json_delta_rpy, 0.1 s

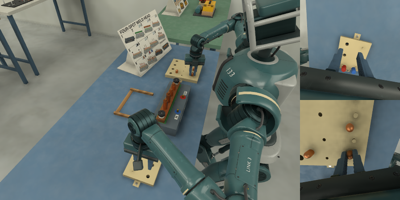R 294 -303 37, -1 0 -100, -97 -26 0, 15. L 329 402 121, 0 1 -100, 100 1 0, 35. Base. Camera 184 723 736, 26 -69 -68, -94 -35 -1

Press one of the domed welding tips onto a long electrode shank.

{"right": {"position": {"x": 0.0, "y": 0.0, "z": 4.0}, "grip": 0.00}}
